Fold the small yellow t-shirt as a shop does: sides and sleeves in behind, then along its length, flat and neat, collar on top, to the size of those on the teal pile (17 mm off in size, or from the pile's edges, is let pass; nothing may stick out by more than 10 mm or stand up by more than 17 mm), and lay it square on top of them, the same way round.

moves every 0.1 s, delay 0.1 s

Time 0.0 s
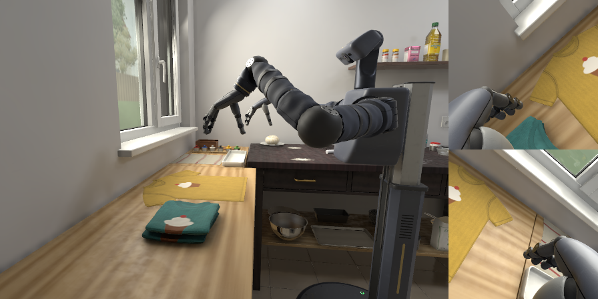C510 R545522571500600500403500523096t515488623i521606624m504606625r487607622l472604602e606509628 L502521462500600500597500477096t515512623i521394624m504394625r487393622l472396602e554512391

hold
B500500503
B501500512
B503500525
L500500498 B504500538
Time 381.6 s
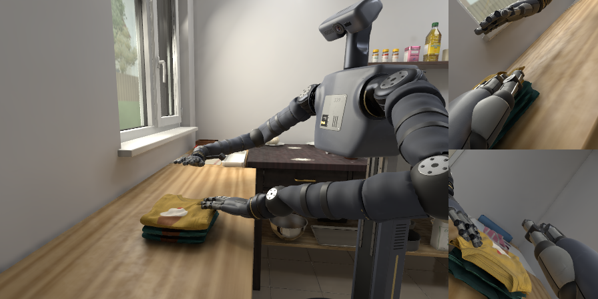C510 R472570477491571430491429430028t556604574i527643597m504651606r482645597l460623586e543540565 L505590427468590529567543439030t555396574i527356597m504346601r483354597l460377585e583530339

Lr499499496
Lr500499499
L500499500r500502505
L500498500
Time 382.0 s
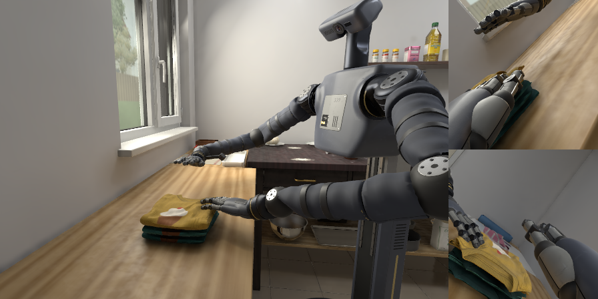C510 R472570477491571430491429430028t556604574i527643597m504651606r482645597l460623586e543540565 L505590427468590529567543439030t555396574i527356596m504346601r482352592l460377585e583530339

L500495500m500501502r500501503
L500491500r500502502
L500488500m500501501
L500488499m500499499
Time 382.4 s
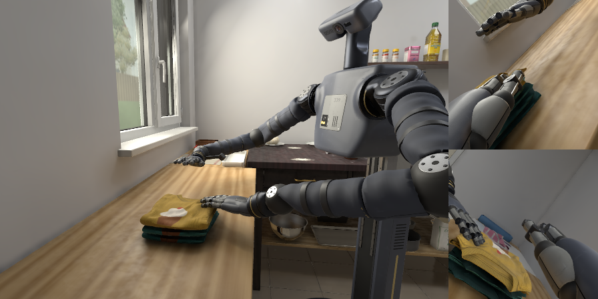C510 R472570477491571430491429430028t556604574i527643597m504651606r482645597l460623586e543540565 L505587427469591529567542439029t555396574i527357597m504347603r482355597l460377585e582527338

L500490499m500499498
L499492497m500500499
L496495491500499500500
L492498484500497500500
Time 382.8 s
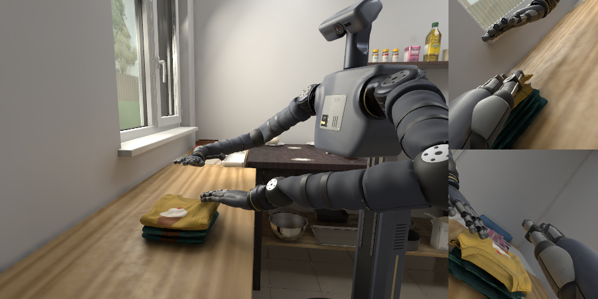C510 R472570477491571430491429430028t556604574i527643597m504651606r482645597l460623586e543540565 L505583426469591528567542439029t555396574i527357597m504347602r482356597l460377585e582524337

L489499477500496500500
L488499473500496500500
L489499475500496500500
L491501480500496500500
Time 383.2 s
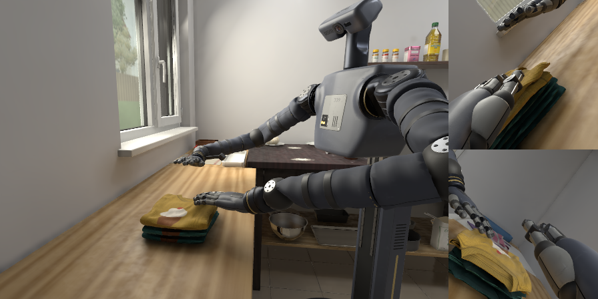C510 R472570477491571430491429430028t556604574i527643597m504651606r482645597l460623586e543540565 L500583416467591527570542443029t555396574i527357597m504347602r482356597l460377585e584521335

L495502488
L498505495
L500508499
L500512500
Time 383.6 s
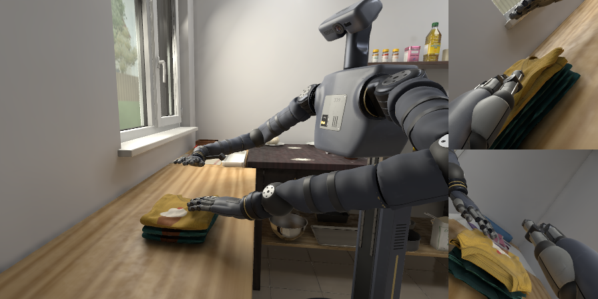C510 R472570477491571430491429430028t556604574i527643597m504651606r482645597l460623586e543540565 L498584411467591526572542445029t555396574i527357597m504347602r482356597l460377585e585521335

L500513499
L500511499
L500507500
L500505500
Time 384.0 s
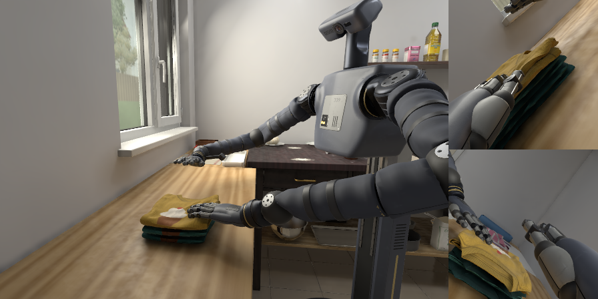C510 R472570477491571430491429430028t556604574i527643597m504651606r482645597l460623586e543540565 L498589411466591526572542445029t555396574i527357597m504347601r482355597l460377585e585524336

hold
Lm500500501r501500501
hold
hold
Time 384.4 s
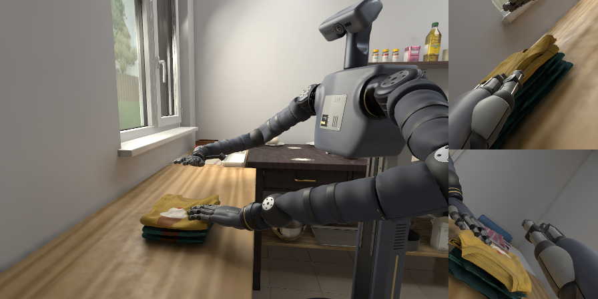C510 R472570477491571430491429430028t556604574i527643597m504651606r482645597l460623586e543540565 L498590411466590526572543445030t555396574i527356596m504346601r482355597l460377585e585525336

L500499500
L500497500m500501501
L500494500m500502501
L500491500m500501501
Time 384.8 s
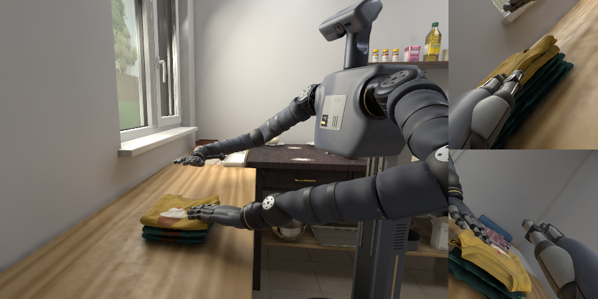C510 R472570477491571430491429430028t556604574i527643597m504651606r482645597l460623586e543540565 L498589411466590526572543445030t555396574i527356596m504346602r483355597l460377585e585524336

L501488500499500499500
L501486500m500499499
L501486500
L502488500500500499500
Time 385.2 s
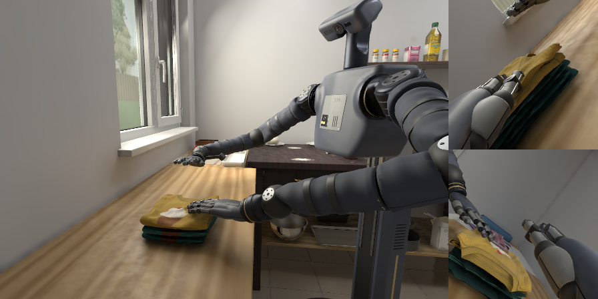C510 R472570477491571430491429430028t556604574i527643597m504651606r482645597l460623586e543540565 L498584411467591525572542445029t555396574i527357597m504347602r483355598l460377585e585519334

L504491499e498487497
L505493498499499499500e501491497
L509494497499499499500e507494496
L513495495499498499500e512496495
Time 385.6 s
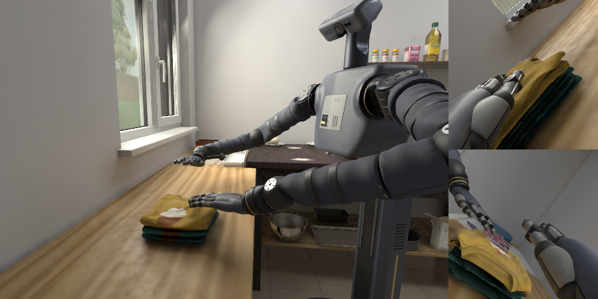C510 R472570477491571430491429430028t556604574i527643597m504651606r482645597l460623586e543540565 L500580410468592524573540445029t555396574i527357597m504346602r483355598l460377585e586515333

L518496493499497499500
L523496492499496498500
L527496489499495498500
L530497488499495499500
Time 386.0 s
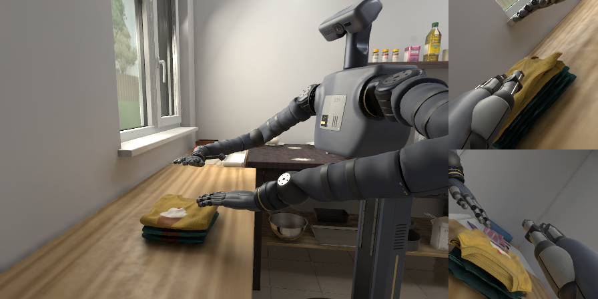C510 R472570477491571430491429430028t556604574i527643597m504651606r482645597l460623586e543540565 L508578407469593521577538448029t555396574i527357597m504346602r483355598l460377585e595514330

L532498488499495499500
L532499488499495498500
L528499490499495498500
L522500492500496499500
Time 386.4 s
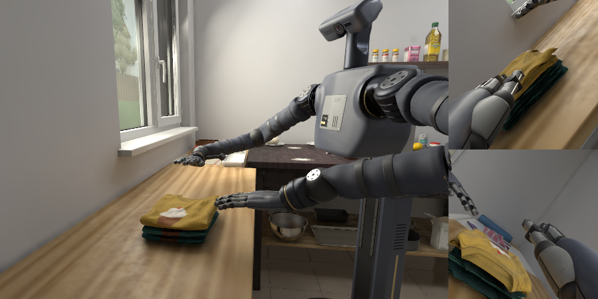C510 R472570477491571430491429430028t556604574i527643597m504651606r482645597l460623586e543540565 L522577401469594517581535454029t555396574i527357597m504346602r483355598l460377585e608510327

L515500494500498499500
L510500496500499499500
L505500498
hold
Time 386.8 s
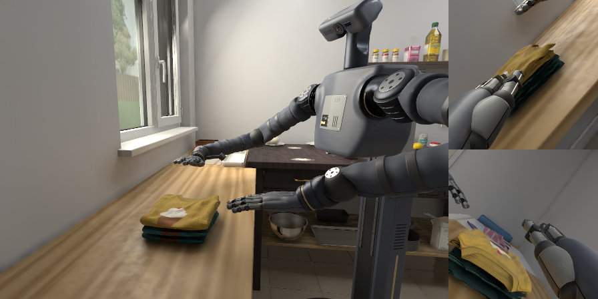C510 R472570477491571430491429430028t556604574i527643597m504651606r482645597l460623586e543540565 L528577399470594516583534456029t555396574i527357597m504346602r483355598l460377585e612507327

hold
R498500500
R496500500502501499500
R493499500505502499500
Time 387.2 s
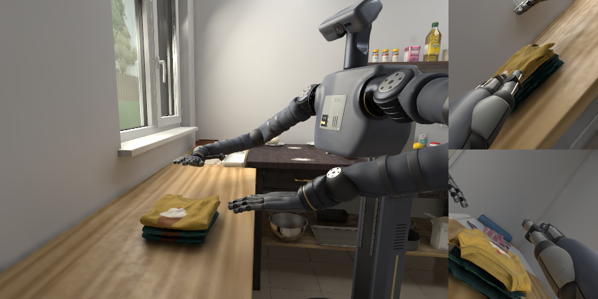C510 R471570477491572431490430429028t556604574i527643597m504651606r482645597l460623586e543540565 L528577399470594516583534456029t555396574i527357597m504346602r483355598l460377585e612507327

R489499501507502498500
R485499501509503497500
R483500500510504496500
R481501500512504495500
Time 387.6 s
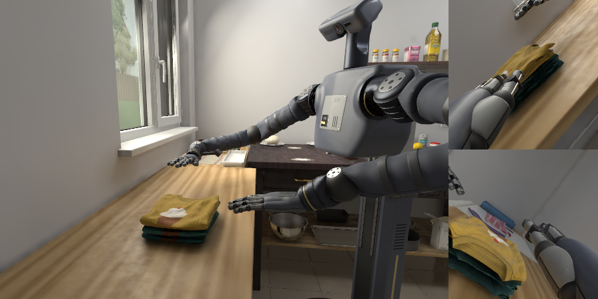C510 R465570478491580441484440421028t556604574i527643597m504651606r482645597l460623586e538535564 L528577399470594516583534456029t555396574i527357597m504346602r483355598l460377585e612507327

R481501499513503495500
R482501499513503494500
R485502498512503493500e482480488
R487503498511504493500e483481488
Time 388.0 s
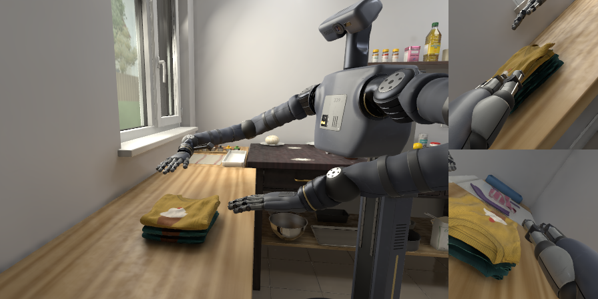C510 R458571478497590457475458413028t556604574i527643597m504651606r482645597l460623586e530527559 L528577399470594516583534456029t555396574i527357597m504346602r483355598l460377585e612507327

R488503497511503493500
R491504496511503492500
R493506495511502491500
R494509493511502490500
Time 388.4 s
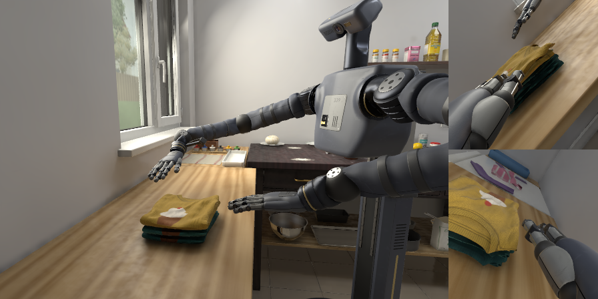C510 R454574477508596472467476409028t556604574i527643597m504651606r482645597l460623586e523521551 L528577399470594516583534456029t555396574i527357597m504346602r483355598l460377585e612507327

R494511491511503490500
R495513490509503491500
R496514491506502492500
R499515494503501495500
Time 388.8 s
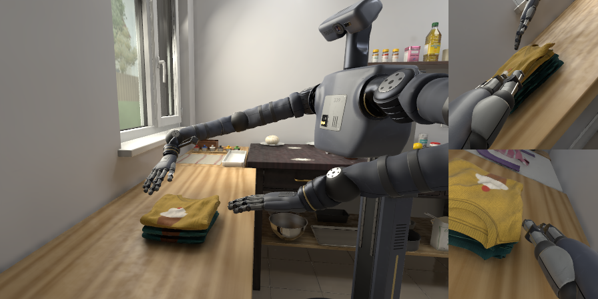C510 R452579474521597484462493408028t556604574i527643597m504651606r482645597l460623586e518519539 L528577399470594516583534456029t555396574i527357597m504346602r483355598l460377585e612507327

R501513497
R503511499
R503509499
R502507499
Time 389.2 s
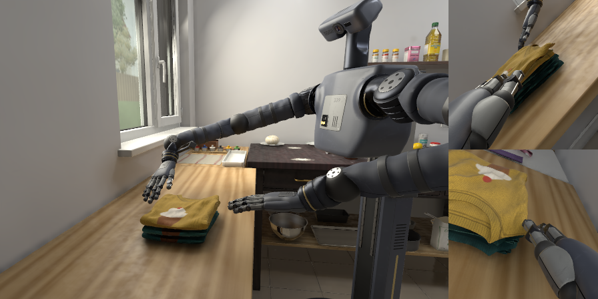C510 R453584473522596485461494408028t556604574i527643597m504651606r482645597l460623586e518521536 L528577399470594516583534456029t555396574i527357597m504346602r483355598l460377585e612507327

R502504499
R501502499
hold
hold
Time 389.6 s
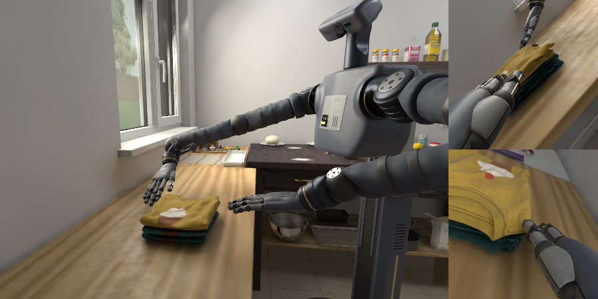C510 R454585472522596485461494408028t556604574i527643597m504651606r482645597l460623586e518522536 L528577399470594516583534456029t555396574i527357597m504346602r483355598l460377585e612507327

hold
R502499500
R503499500
R505499499500500499500
R507499498
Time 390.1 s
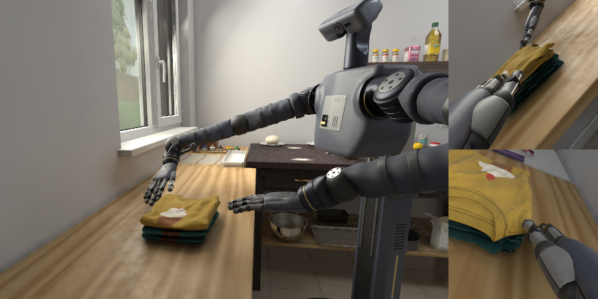C510 R454585472522596485461494408028t556604574i527643597m504651606r482645597l460623586e519522537 L528577399470594516583534456029t555396574i527357597m504346602r483355598l460377585e612507327

R508499499500499499500
R508498499
R508498498499500499500 L500500500
R507498498499500498500
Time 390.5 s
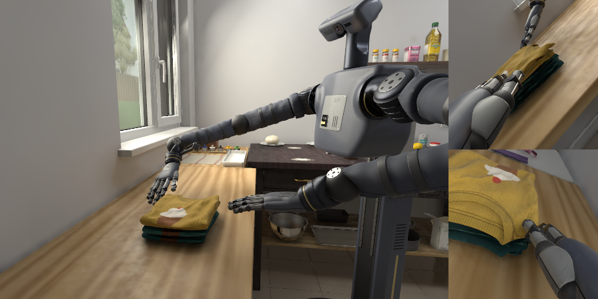C510 R458584471523596485462495408028t556604574i527643597m504651606r482645597l460623586e520522540 L528577399470594516583534456029t555396574i527357597m504346602r483355598l460377585e612507327

R505499499e500497503
R503499499
R502499500
hold
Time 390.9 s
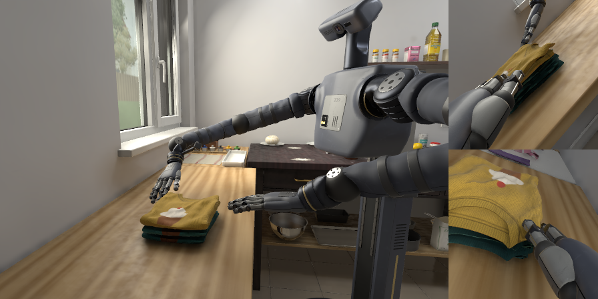C510 R460584471525596484462495408028t556604574i527643597m504651606r482645597l460623586e520521542 L528577399470594516583534456029t555396574i527357597m504346602r483355598l460377585e612507327

R499500500
R497500500
R496500500
R494500500
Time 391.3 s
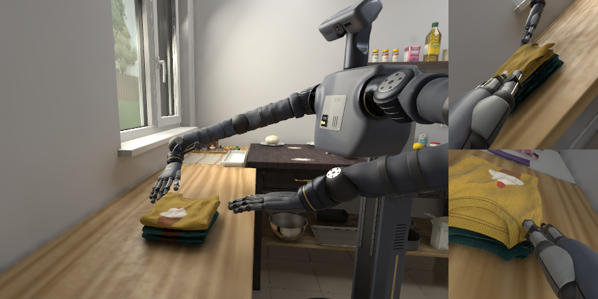C510 R459584471525596484462495408028t556604574i527643597m504651606r482645597l460623586e519521540 L528577399470594516583534456029t555396574i527357597m504346602r483355598l460377585e612507327

R493500499
R493500498
R496499495500501499500
R498499492500503498500
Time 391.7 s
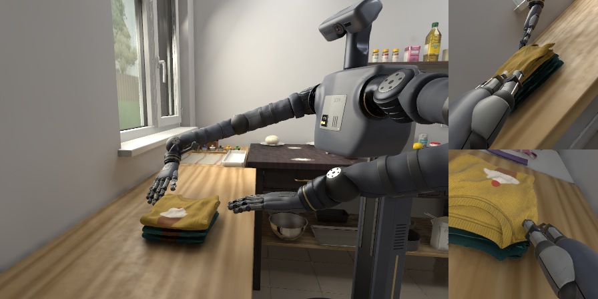C510 R456584470525595484462495408028t556604574i527643597m504651606r482645597l460623586e518521536 L528577399470594516583534456029t555396574i527357597m504346602r483355598l460377585e612507327

R501498487501505496500
R503498483501506495500
R504498482500507495500
R505498485500506495500
